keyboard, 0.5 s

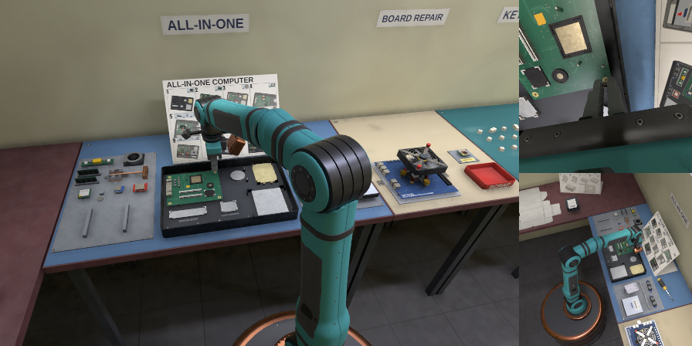R -136 750 903, 0 100 -1, -21 0 98, 8. Camera 786, 2 65 76, 100 -3 0

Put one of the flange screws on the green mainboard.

> d1 f1 x3
